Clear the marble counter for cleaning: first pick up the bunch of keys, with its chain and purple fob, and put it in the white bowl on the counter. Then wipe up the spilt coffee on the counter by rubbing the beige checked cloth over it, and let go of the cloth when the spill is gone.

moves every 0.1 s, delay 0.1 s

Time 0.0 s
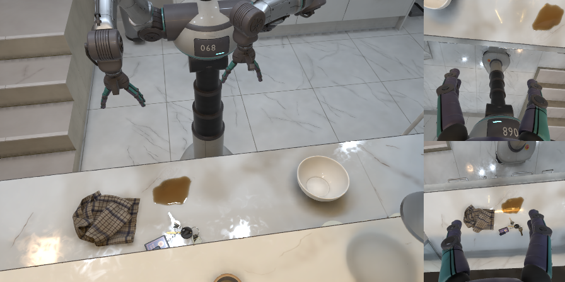C552 R444643394500600500599500514083t500450596i508549597m492549597e438593449 L519640415500600500401500486083t500550596i508451597m492451597e560603452

hold
R500502500 L500502500
R500507500e500507500 L500507500e500507500
R500513500e500515500 L500514500e500515500
R500519501e500520500 L500519501e500520500
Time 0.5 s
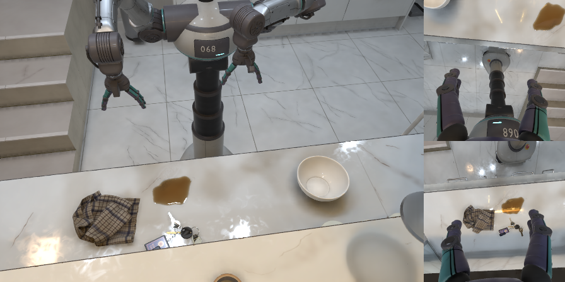C552 R444646394500600500599500514083t500450596i508549597m492549597e438596448 L519644415501600500401500486083t500550596i508451597m492451597e560606452

R500525501e500521500 L500524501e501522500
R500526500e500521499 L500525500e501522499
R500520500e500520500 L500521500e500520500
R500519500e499520500 L500520500e500520500
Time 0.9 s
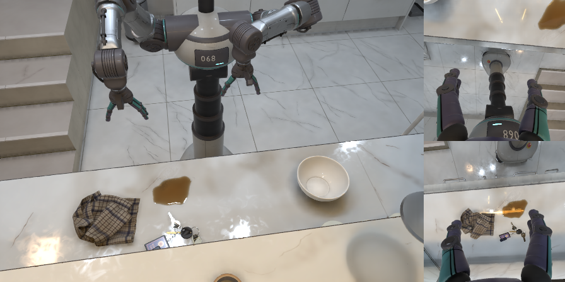C552 R444657394500600500599500514083t500450596i508549597m492549597e438605448 L519654415500600500401500486083t500550596i508451597m492451597e560615452

R500520501e500520500 L500520501e500520500
R500520500e500520500 L500519501e500520500
R500519500e500520500 L500519500e500520500
R500519500e500520500 L500519500e500520500
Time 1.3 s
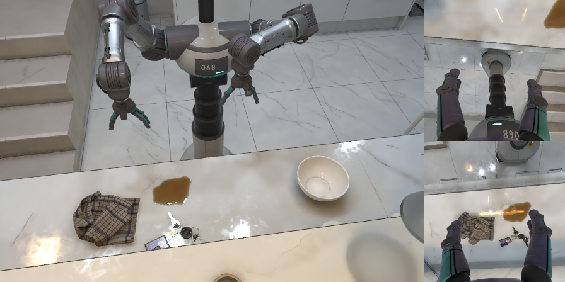C552 R444666394500600500599500514083t500450596i508549597m492549597e438614448 L519663415500600500401500486083t500550596i508451597m492451597e561624452

R500519500e500520500 L500519500e500520500
R500518500e500520500 L500518500e500519500
R500516501e500519501 L500516500e499518501
R500511501e501516501 L500511501e498515501
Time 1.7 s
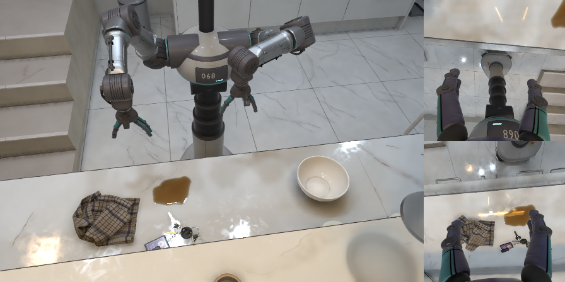C552 R444674394500600500599500514083t500450596i508549597m492549597e438623448 L519671415500600500401500486083t500550596i508451597m492451597e560633452

hold
hold
hold
hold
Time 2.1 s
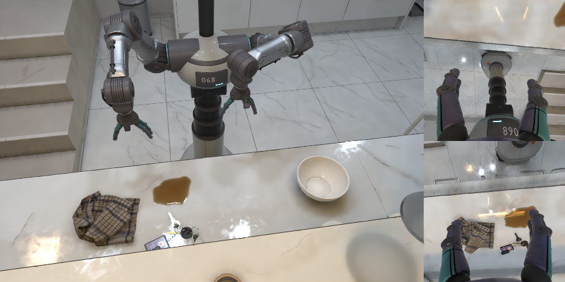C552 R444675394500600500599500514083t500450596i508549597m492549597e438625449 L519672415501600500401500486083t500550596i508451597m492451597e560635452

hold
R504502496497507499500t500502500i500498500m500498500 L501500499496502503500t500498500i500502500m500502500
R508504492494515498500t500505500i500495500m500495500 L503500497492505506500t500494500i500506500m500506500
R513507487491524497500t500508500i500492500m500492500 L505500496489507507500t500491500i500509500m500509500
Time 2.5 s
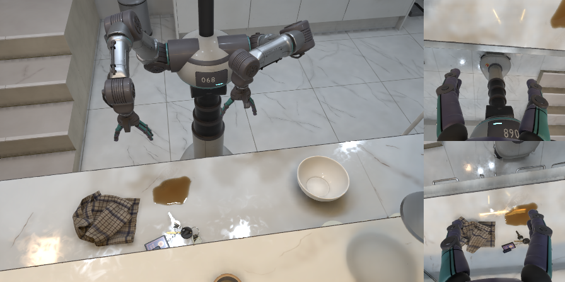C552 R445676392501600496600499503083t500453596i508546597m492546597e440624448 L520672414496600494401495490082t500547596i508454597m492454597e563635453

R517509483489531495500t500510500i500490500m500490500 L505500496487508508500t500490500i500510500m500510500
R519510481487535493500t500510500i500489500m500489500 L506500495485509509500t500493501i500501501m500501501
R519511480487536491500t500508500i500489500m500489500 L506501494483510510500t500489501i500509501m500509501
R519511480487535488500t500506500i500491500m500491500 L507501494481510510500t500503499i500502499m500502499
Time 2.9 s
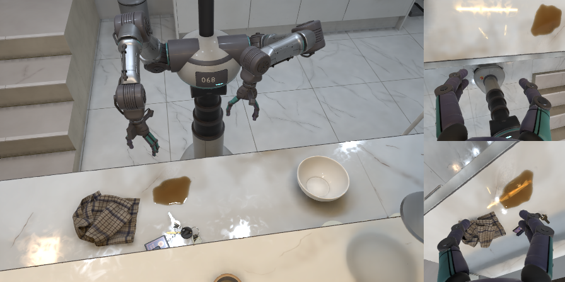C552 R453680383504597476588485455059t500464596i508534597m492534597e447624447 L522673411480594473402481506064t500536597i508461598m492461598e573638458

R519511480487535486500t500505500i500496500m500496500 L507501494480509509500t500502499
R519510480488534485500t500504500i500501500m500501500 L506501494480509509500t500501499i500500499m500500499
R520510480489533483500t500503500i500494499m500494499 L506501494480509508500t500489500i500508500m500508500
R519511480489532481500t500497500i500499500m500499500 L507501494479509507500t500500499i500501500m500501500
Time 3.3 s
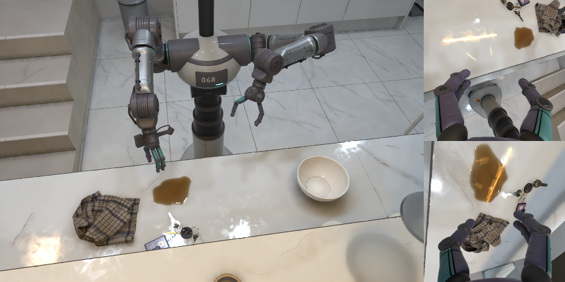C552 R462685374508589456548458423049t500469597i508529597m492529597e455626444 L525673408463579450407474527058t500535596i508466597m492466597e584644464

R519511480489532479500t500500499i500499500m500499500 L507501493479508507500t500501500
R519511480489531478500t500502500i500498500m500498500 L507501493478507507500
R519511479489529476500t500514499i500490499m500490499 L506502493478506506500t500501500
R520511479489527474500t500501500i500501500m500501500 L506502494478505505500
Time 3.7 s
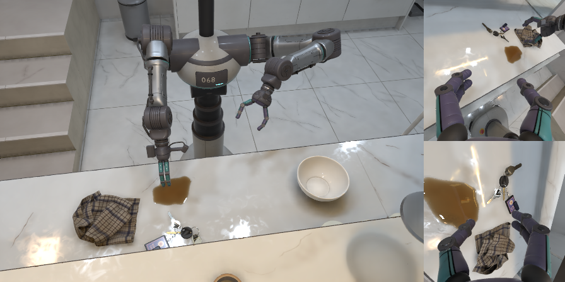C552 R471690364510577437492438422042t500472596i508525597m492525597e462631440 L527673405450554433414477546059t500536596i508465597m492465597e592652469

R519510480489526473500t500499500 L506501493478505505500
R519510480490525472500i500505500m500505500 L506501493477504505500
R520511480491524471500 L506501494477503504500
R519511480491521470500 L505501494480503503500
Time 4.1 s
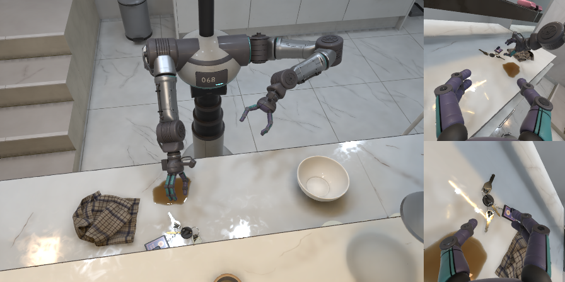C552 R479695355513561422438443445045t500471596i508528597m492528597e465639435 L530673402442525422419489557059t500536596i508465597m492465597e596662472

R517510482491518471500 L505501495483502503500
R513508486493514477500 L504501496486501503500
R509505490495509485500 L503500497488500502500
R504502495497504492500 L502500498493500501500
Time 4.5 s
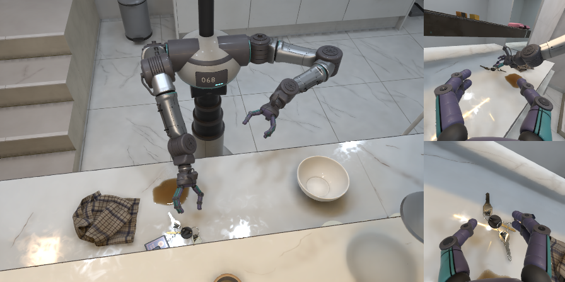C552 R485698348514548413412465467045t500471596i508528597m492528597e461647428 L532673400440505420420499560059t500536596i508465597m492465597e598672473

hold
hold
hold
R502505496500501500500t500503500i500496500m500496500
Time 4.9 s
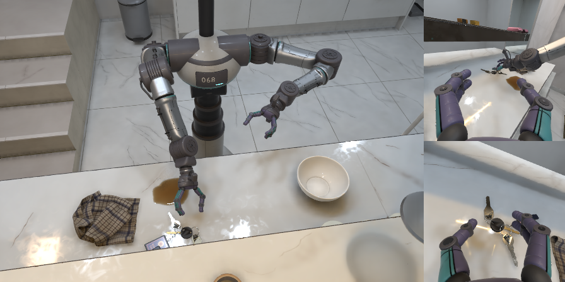C552 R486698348514547413411467468045t500471596i508528597m492528597e460648428 L532673400440504420420500560059t500536596i508465597m492465597e598673473

R503511491500502500500t500505500i500495500m500495500
R503515489500503500500i500495500m500495500
R503516489
R503515492500501500500t500512497i500491498m500491498
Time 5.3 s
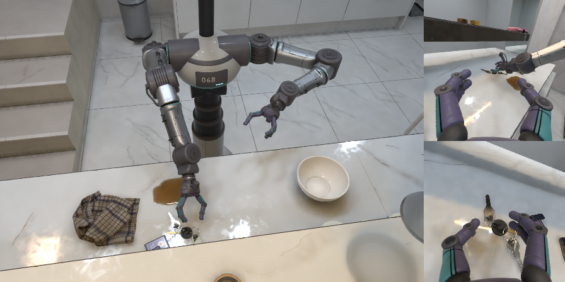C552 R487704343511547412410467471036t500476596i508523597m492523597e465656426 L532673400440504420420500560059t500536596i508465597m492465597e598673473

R501514496t500502500i500499500m500499500
R500513498t500499500
R498511498500501500500
R496507497
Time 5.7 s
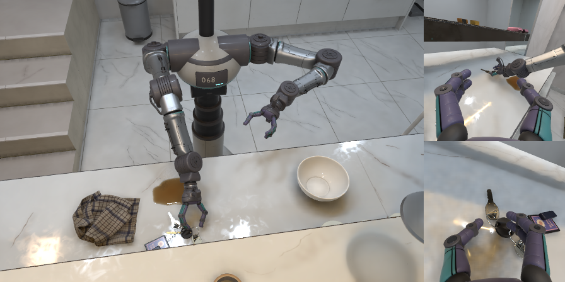C552 R487710342510547412410467472032t500478596i508521597m492521597e466662425 L532673400440504420420500560059t500536596i508465597m492465597e598673473

R494503496
R493501495
R494500495
R494500495
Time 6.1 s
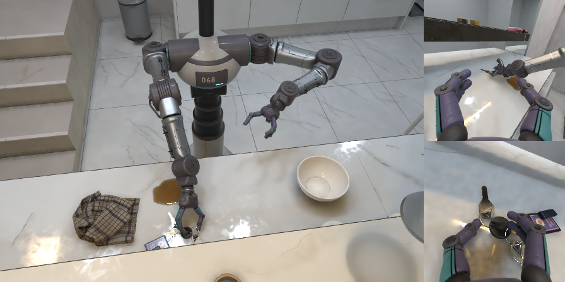C552 R484711340510547412410467472033t500478596i508522597m492522597e465664424 L532673400440504420420500560059t500536596i508465597m492465597e598673473

R494500495
R496499497
R499499499
hold
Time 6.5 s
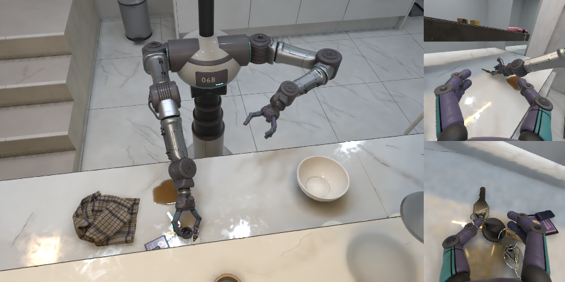C552 R483711338510547412410467472033t500477596i508522597m492522597e465666424 L532673400440504420420500560059t500536596i508465597m492465597e598673473

hold
hold
hold
hold
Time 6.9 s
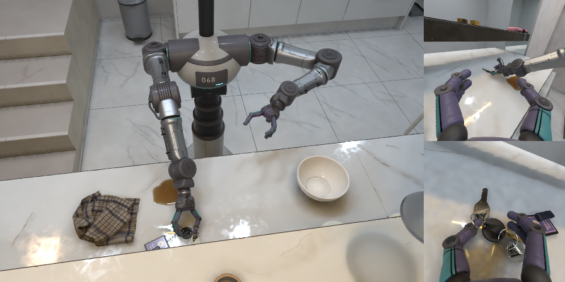C552 R483711338510547412410467472033t500477596i508522597m492522597e465666424 L532673400440504420420500560059t500536596i508465597m492465597e598673472

R501500500t500501500i500499500m500499500
Rt500505500i500495500m500495500
R502500501
R503499501t500505500i500495500m500495500
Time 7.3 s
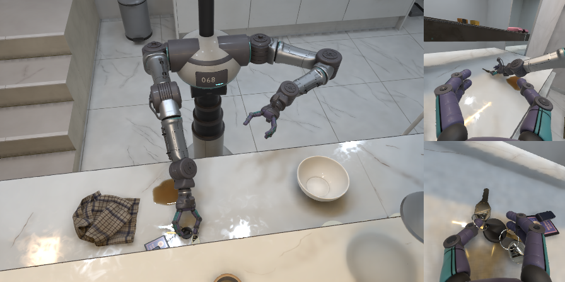C552 R483711338510547412410467472027t500481596i508519597m492519597e466666424 L532673400440504420420500560059t500536596i508465597m492465597e598673473

R503498501t500505500i500495500m500495500
R502498501t500505500i500495500m500495500
R502498502t500505500i500495500m500495500
R503497502t500505500i500495500m500495500
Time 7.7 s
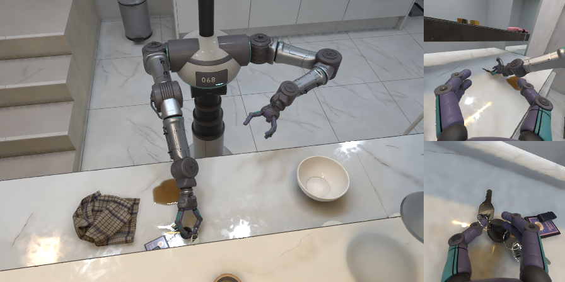C552 R485711339510547412410467472016t500486596i508513597m492513597e466665424 L532673400440504420420500560059t500536596i508465597m492465597e598673473

R503496501t500505500i500495500m500495500
R503496501t500505500i500495500m500495500
R503496501t500505500i500495500m500495500
R502495501t500505500i500495500m500495500
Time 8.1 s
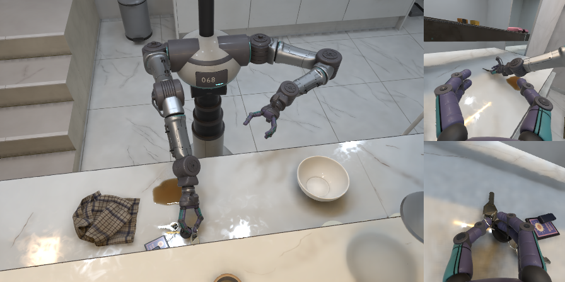C552 R486709339510547412410467472004t500492596i508508597m492508597e468664425 L532673400440504420420500560059t500536596i508465597m492465597e598673473

R498491500501500500500t500505500i500495500m500495500
R495488499502501499500t500501499i500499499m500499499
R493487498502502497500t500505497i500496498m500496498e496492501
R493486497503502496500t500509494i500493496m500493496e483493497
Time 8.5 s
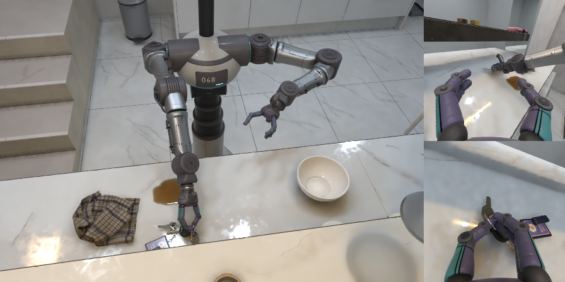C552 R484704339510548413409470473000t500496595i508504596m492504596e468661425 L532673400440504420420500560059t500536596i508465597m492465597e598673473

R491486497504503496500t500508496i500494497m500493497
R490484497505504494500t500504499i500497499m500496499
R488482497505505492500
R488481497504506491500
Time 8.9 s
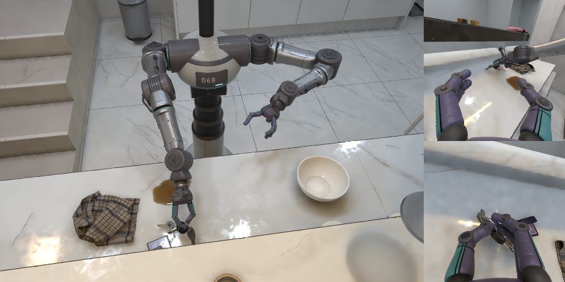C552 R480698337509554416405480477000t500498595i508502596m492502596e458659424 L532673400440504420420500560059t500536596i508465597m492465597e598673473

R490480497502507491500
R491479497500507490500
R491478498499507488500
R494476499498507488500t500504498
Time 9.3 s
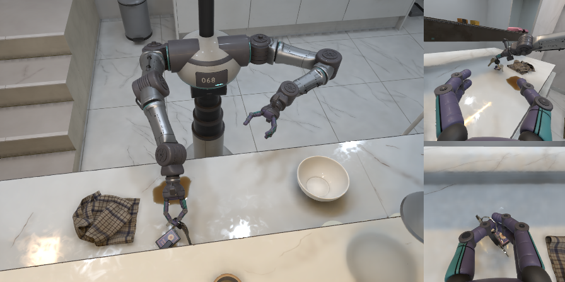C552 R476689336509553416401497487000t500498595i508502596m492502596e454656424 L532673400440504420420500560059t500536596i508465597m492465597e598673473

R497474500498506488500t500505497i500496498m500496498
R500473500498505487500t500507497i500494498m500495498
R503471501497505487500t500507496i500494498m500494497
R505470502497505487500t500508495i500495497m500492496
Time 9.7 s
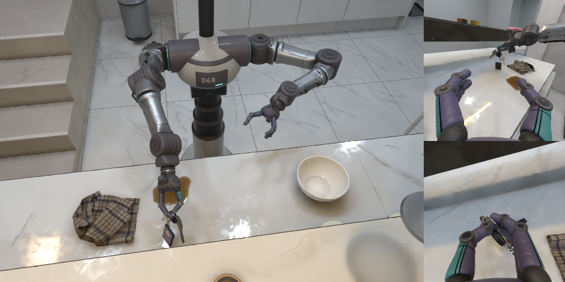C552 R476677336511548413401515496000t500500594i508500595m492502596e453651426 L532673400440504420420500560059t500536596i508465597m492465597e598673472

R506471503497504488500t500508495i500494497
R505477502498503490500m500492496
R503484501499502493500t500508495m500492496
R502492501
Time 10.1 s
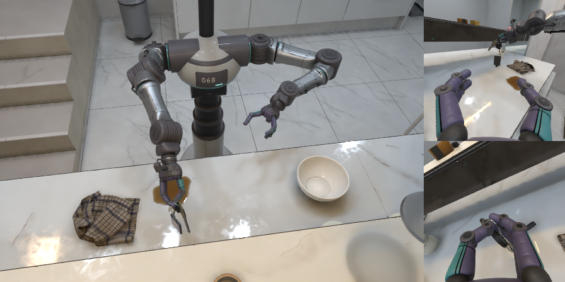C552 R478667337514544411405530500000t500501593i508499595m492501596e453648427 L532673400440504420420500560059t500536596i508465597m492465597e598673473

hold
R500500500
hold
hold
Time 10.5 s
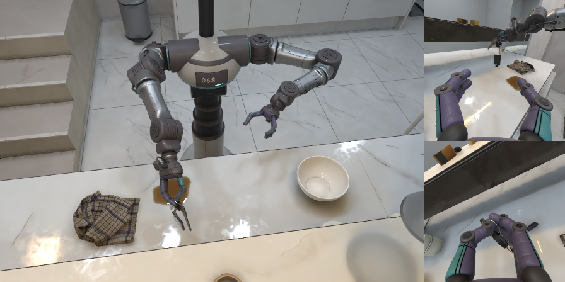C552 R478666337514543411405531500000t500501593i508499595m492501596e453648427 L532673400440504420420500560059t500536596i508465597m492465597e598673473

R502497506500497500500 L497499498500504500500
R504493511501494500500 L495498496501509500500
R505489517502491500500 L495497495501510500500
R508486523502487501500m500492496 L495498495500510501500
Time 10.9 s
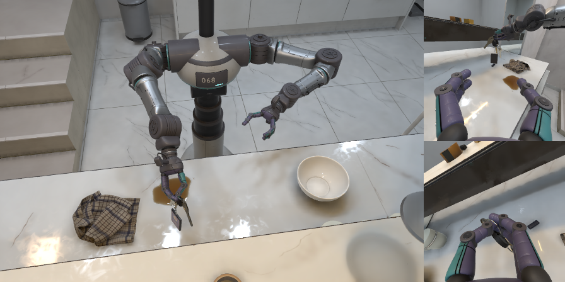C552 R480664341522545413405531492000t500501593i508499595m492501596e449643430 L530673398432505427427499568060t500536596i508465597m492465597e597671471

R511483528502484501500e478481514 L494498495499511502500
R513482531502483501500 L494498494499512502500
R514482531502483501500 L494498494499512503500
R514482531501482500500 L494498495499511503500
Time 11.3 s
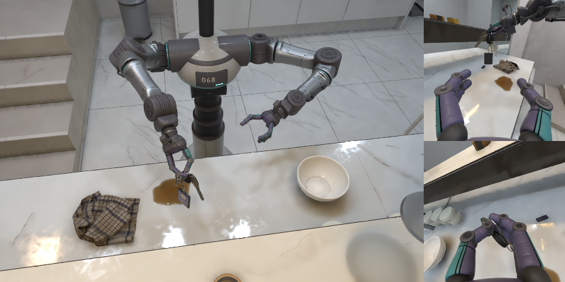C552 R486656354541548422409530470000t500501593i508499595m492501595e439637435 L527672396420501440440497580060t500536596i508465597m492465597e594669466

R514482530500482500500 L494498495498511504500
R515483530500482500500 L494498494498511504500
R516484529500482500500 L494499494497510505500
R517484528500482499500 L493499494497510506500
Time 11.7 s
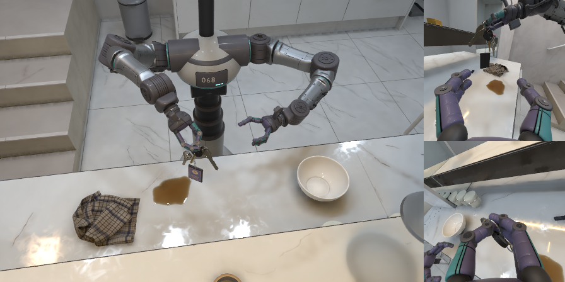C552 R493649367561548437421530446000t500501593i508499595m492501595e432637437 L524672393411494454454497589060t500536596i508465597m492465597e591670461

R517485527500482499500 L493498494497510506500
R517486527500482499500 L494498495496509506500
R517487525499484498500 L494499495496508507500
R515489521499486498500 L494499495496508507500
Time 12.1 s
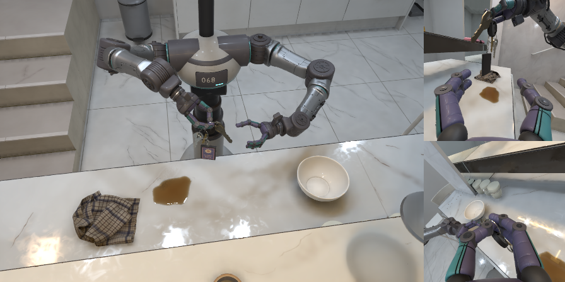C552 R501642379576546455439530427000t500501593i508499595m492501595e430639437 L521671391407483468468498595060t500536596i508465597m492465597e587673454

R511492515499489498500 L495499495496507506500
R507495510499493499500 L496499496497505506500
R503497506500497499500 L497499498498503504500
hold
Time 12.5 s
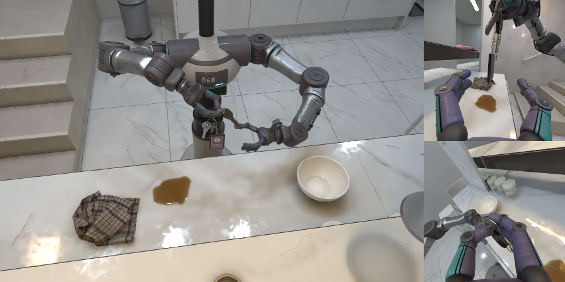C552 R504640384582544463448531420000t500501593i508499595m492501595e430640436 L520670390406474476476500597060t500536596i508465597m492465597e582676450

hold
hold
L494499498500502500500t500496500i500504500m500504500
L487499495500503500500t500494500i500505500m500505500
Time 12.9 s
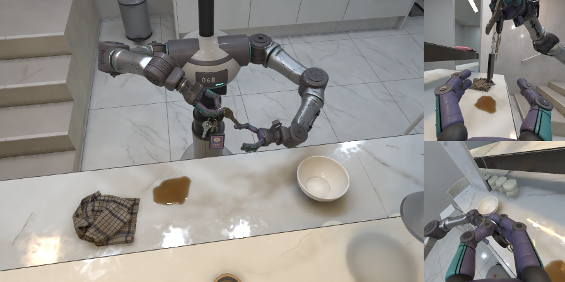C552 R504640385582544463448531420000t500501593i508499595m492501595e430640436 L519670389406474478477500597058t500535596i508466597m492466597e581676449

R500500500 L483499493500504501500i500505500m500505500
L482499493500504501500i500505500m500505500
L483500494500503501500i500505500m500505500
L484500495500503501500t500499500i500505500m500505500
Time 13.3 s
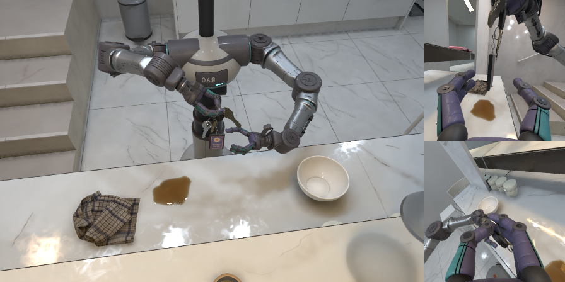C552 R504640384582544463448531420000t500501593i508499595m492501595e430640436 L511670386405473483482500598047t500530596i508472597m492472597e574677444

L486499496t500498500i500505500m500505500
L487499498t500497500i500505500m500505500
L489500499t500496500i500505500m500505500
L491500499t500495500i500505500m500505500
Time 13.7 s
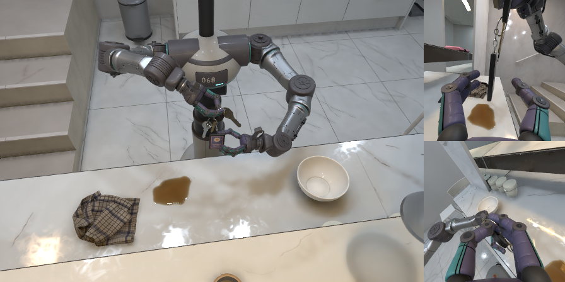C552 R504640384582544463448531420000t500501593i508499595m492501595e430640436 L505670385405472485484500599039t500528596i508477597m492477597e570677441

L495500499t500495500i500505500m500505500
Lt500495500i500505500m500505500
Lt500495500i500505500m500505500
L500499500t500495500i500505500m500505500
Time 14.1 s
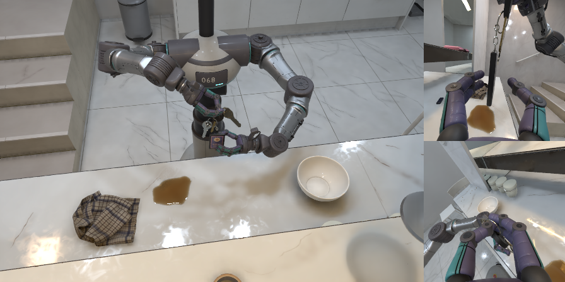C552 R504640384582544463448531420000t500501593i508499595m492501595e430640436 L504670385405472485484500599027t500522596i508483597m492483597e569677441

Lt500495500i500505500m500505500
Lt500495500i500505500m500505500
Lt500495500i500505500m500505500
Lt500495500i500505500m500505500
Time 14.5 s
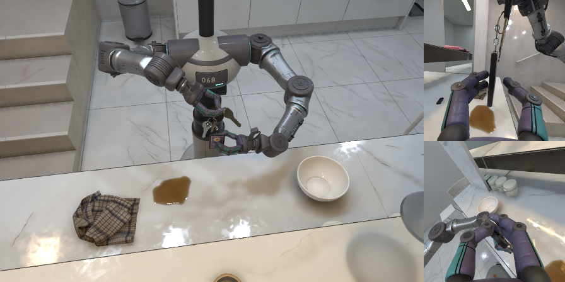C552 R504640384582544463448531420000t500501593i508499595m492501595e430640436 L504670385405472485484500599015t500516596i508489597m492489597e569677441

Lt500495500i500505500m500505500
Lt500495500i500505500m500505500
Lt500495500i500505500m500505500
Lt500495500i500505500m500505500
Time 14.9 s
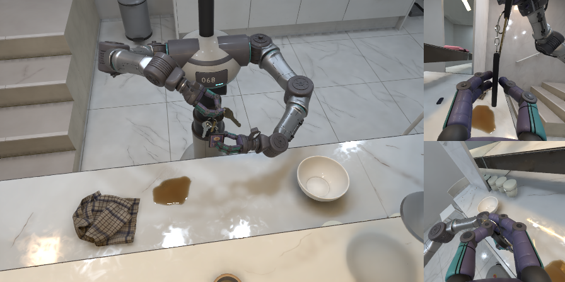C552 R504640384582544463448531420000t500501593i508499595m492501595e430640436 L504670385405472485484500599005t500510596i508494597m492494597e569677441

Lt500498499i500502499m500502499
Lt500493496i500505497m500505497
Lt500487493i500510495m500510495
Lt500484491i500512494m500512494
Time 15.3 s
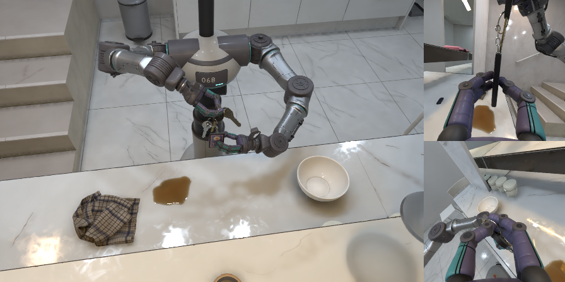C552 R504640384582544463448531420000t500501593i508499595m492501595e430640436 L504670385405472485484500599002t500509596i508495597m492495597e569677441

Li500512494m500512494
L501500500500500499500
R499500500501500501500 L506499500501500495500
R499500500501501501500 L511497501503500491500
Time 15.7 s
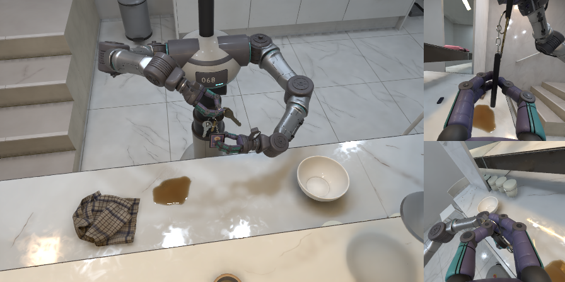C552 R504640384582544464448531421000t500501593i508499595m492501595e431640436 L505670384404476484484500599001t500508595i508496597m492496596e570675441

R498501500502502501500 L515495501504500487500
R497502500503502501500 L518493500504499484500
R497503500503502501500 L519492500505498483500
R497504500502503501500 L519491501505498482500
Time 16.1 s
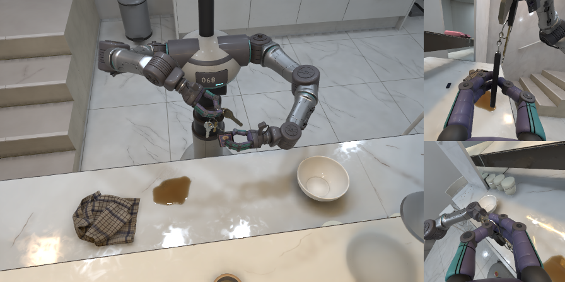C552 R503641384580547463445533423000t500501593i508498595m492501595e430639436 L512668384402499482482497598001t500508595i508496597m492496596e574665444

R497505500502503501500 L517490501505498482500
R497505500503502502500i500495497 L515489500505497482500
R497506499503502502500 L513488500505497482500
R497507500503503501500 L512488501505497482500
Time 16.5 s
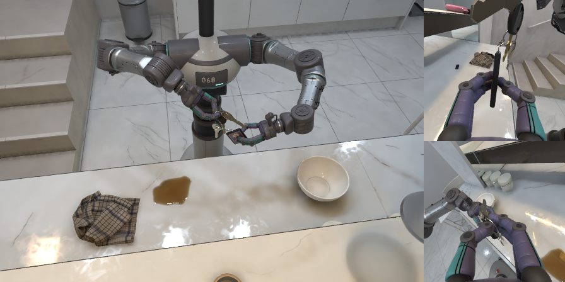C552 R502644384578550462441535427000t500501593i508498594m492501595e430639437 L520664384406527479477495597001t500508595i508496597m492496596e573653447

R496507500503503501500 L511488501504497482500
R496507500503503501500 L509488501504496482500
R497508500503503501500 L507487501504496482500
R497508499503502501500 L505487501504496482500
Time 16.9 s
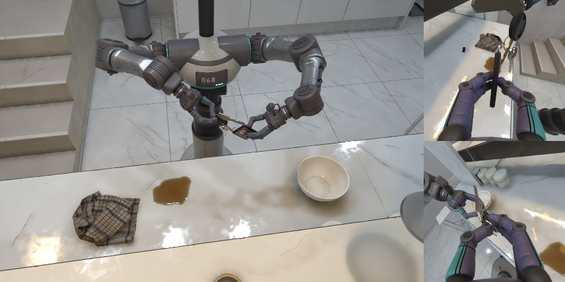C552 R500647384575553460438537431000t500501593i508498594m492501595e429639437 L524659385419553477470496595001t500508595i508496597m492496596e567644449

R497508499502502501500 L503487501504496483500
R497508500502502501500 L501488501503496485500
R498506500502502501500 L500491501502496488500
R499505500 L499494501502497491500
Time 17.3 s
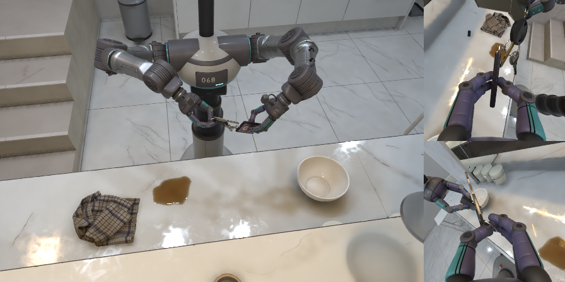C552 R499651383573555460435539435000t500501593i508498594m492501595e428639438 L525654385435572475463499593001t500508595i508496597m492496596e559638449

R500503500501501501500e501497502 L499496501501499495500
Re501497502
R500499501500500500500 Lt500486493i500513493
hold
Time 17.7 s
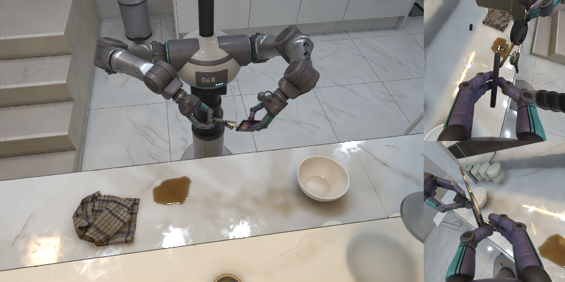C552 R499652383572556460434539436000t500501593i508498594m492501595e428638438 L525654385438575475462500593001t500508595i508496597m492496596e557637449

hold
R500502500501499499500t500507496i500496498m500493497
R500505499503498498500t500497500i500506501m500503500
R500506499504498497500t500478504i500519504m500519503
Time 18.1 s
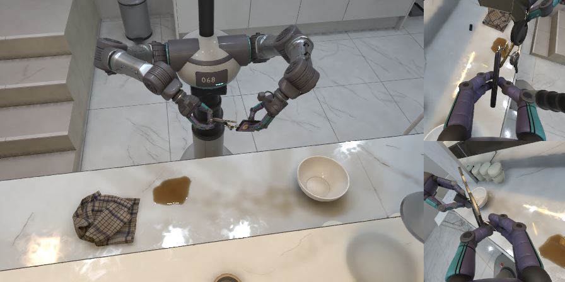C552 R499653383574556462436541435000t500500593i508499595m492501596e428640437 L525654385438575475462500593001t500508595i508496596m492496596e557638449

R500506499503498497500t500471503i500529503m500529501
R500506499503497497500t500472502m500524501
R500505499504497497500t500474498i500519499m500517499
R500506499504498497500t500485498
